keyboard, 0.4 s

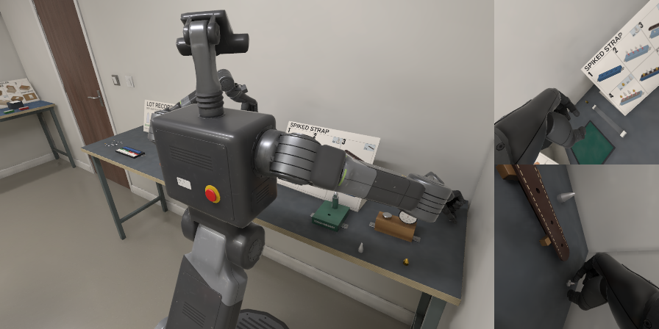R 709 683 817, 50 81 -32, 54 0 84, 8, tips 15 30 125, 15 63 125, 6 44 75, -10 40 66, -21 39 59. L -14 397 1212, 0 100 0, -78 0 -63, 12, tips 15 -28 124, 15 -66 125, 6 -44 74, -10 -40 66, -21 -39 59. Base. Camera 699, -3 45 89, 100 7 0

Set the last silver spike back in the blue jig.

R> a3 r1 w2 i4 q1 j7 L> x1
